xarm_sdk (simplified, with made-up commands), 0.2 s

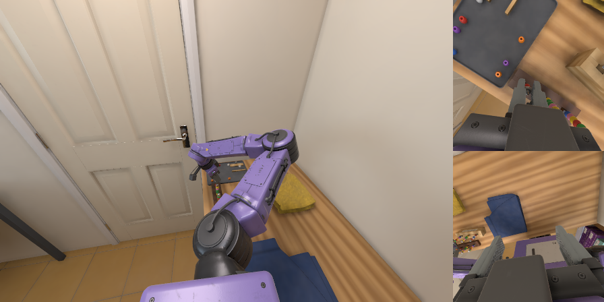R 355 46 496, 0 0 -100, 0 -100 0, 94. L 69 668 89, 34 18 -92, 48 -88 0, 14. Base. Head 84 33. Camera 59 89 635, 9 83 -55, 99 -10 0
right.set_servo_cartesian([355.2, 46.1, 496.4, -179.9, 0.1, 0.0])
right.set_gripper_position(850)
left.set_servo_cartesian([69.2, 667.8, 88.9, 180.0, -22.4, 28.5])
left.set_gripper_position(127)
base.move(0.0, 0.0, 0.0)
head.move(84.0, 33.1)

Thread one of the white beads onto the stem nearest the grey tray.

right.set_servo_cartesian([355.3, 46.5, 496.4, -180.0, 0.1, 0.0])
left.set_servo_cartesian([69.2, 667.0, 68.7, 180.1, -22.3, 28.5])
left.set_gripper_position(92)
